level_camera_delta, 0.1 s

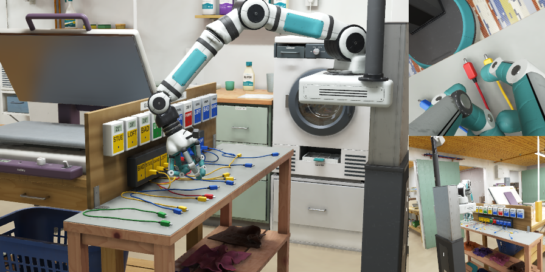R -20 481 1972, 48 87 -12, -84 50 22, 39, tips 0 28 100, 19 -6 147, 16 22 108, -16 22 108, -19 -6 146. Base. Camera 562, 0 18 98, 100 0 0

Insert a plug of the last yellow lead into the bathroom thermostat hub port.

R495519483498509497499i500500500m500500500r500500499l500500500 B500500500
